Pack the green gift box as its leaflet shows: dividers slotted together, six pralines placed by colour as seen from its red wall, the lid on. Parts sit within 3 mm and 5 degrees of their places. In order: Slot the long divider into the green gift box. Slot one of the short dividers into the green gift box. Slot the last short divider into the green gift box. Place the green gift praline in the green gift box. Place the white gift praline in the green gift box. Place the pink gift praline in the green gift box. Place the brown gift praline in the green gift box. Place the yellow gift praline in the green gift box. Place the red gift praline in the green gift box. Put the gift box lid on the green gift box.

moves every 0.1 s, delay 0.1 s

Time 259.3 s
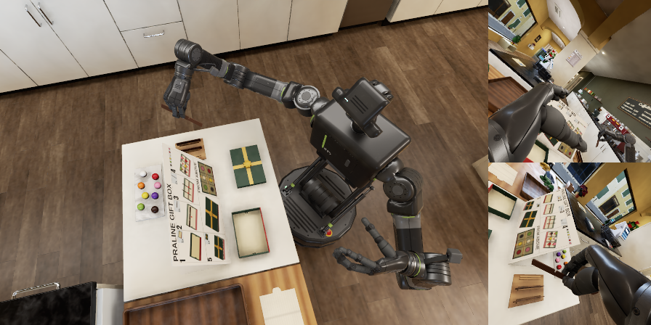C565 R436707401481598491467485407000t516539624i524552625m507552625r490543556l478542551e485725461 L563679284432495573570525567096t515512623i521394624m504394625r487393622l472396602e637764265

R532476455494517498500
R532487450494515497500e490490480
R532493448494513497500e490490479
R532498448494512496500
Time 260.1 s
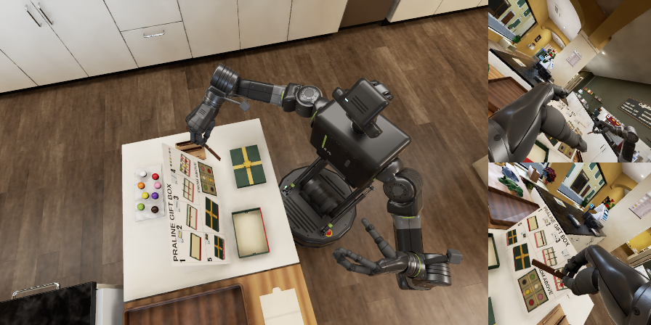C565 R460700364484597484435477428000t516539624i524552625m507552625r490543556l478542551e477717443 L563679283432495573570525567096t515512623i521394624m504394625r487393622l472396602e637764266

R531515450495511496500e493489466
R530518451495512496500e495486466
R530521452495512495500e496486466
R529524454495511495500e498488464
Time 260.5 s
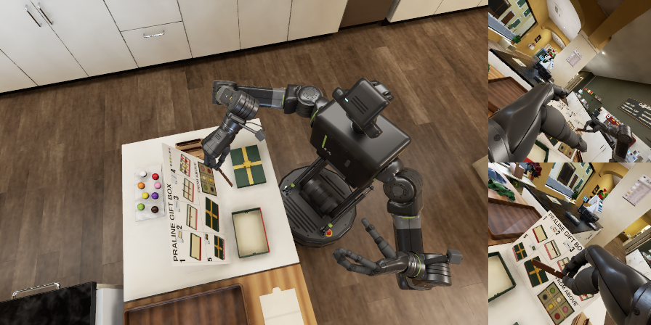C565 R472707345486597480424477440000t516539624i524552625m507552625r490543556l478542551e474714430 L563679283432494573570525567096t515512623i521394624m504394625r487393622l472396602e637764266

R529527454496511495500e500488458
R527529456497511495500e502488458
R526533457498512495500e504486458
R525536459499511495500e506486459
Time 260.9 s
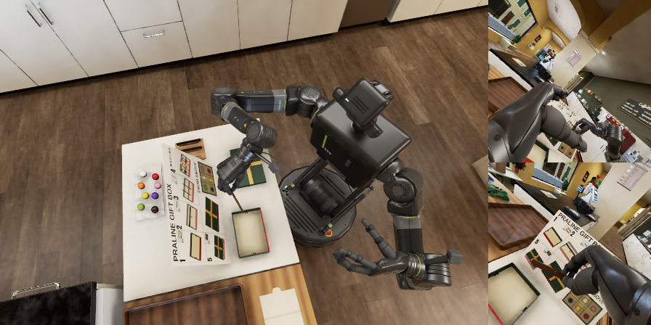C565 R483717327490597478414480453000t516539624i524552625m507552625r490543556l478542551e474709415 L563679283432494573570525567096t515512623i521394624m504394625r487393622l472396602e637764266

R524540461500511495500e508492456
R522544465501512495500t502508498i498495498m499496499e510495456
R520546469502512495500e512501456
R516550474503512496500e512506460
